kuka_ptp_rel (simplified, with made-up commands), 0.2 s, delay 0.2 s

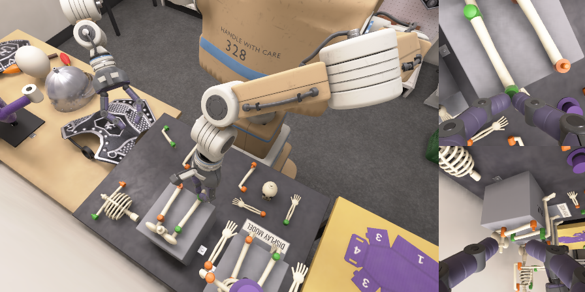R joints 84 81 -84 130 -40 6 -7, 381 -241 250, 41 65 -64, -85 53 0, 26, tips 0 -21 146, 0 21 146. L joints 120 -8 -127 88 -46 19 -105, 433 27 194, 19 -8 -98, -41 -91 0, 0, tips 0 8 146, 0 -9 147. Torso joints 523. Base. Camera 610 195 832, -43 -27 -86, -52 85 0

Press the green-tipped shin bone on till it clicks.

R: GRIP(25.8)
L: PTP_REL {A1 -1.32, A2 0.11, A3 0.36, A4 -0.17, A5 -0.62, A6 -1.17, A7 -0.42}
L: GRIP(0.0)
L: SET_thumb({thumb_x 0.0, thumb_y -11.6, thumb_z -6.2})
L: SET_index({index_x 0.0, index_y 16.8, index_z -9.6})
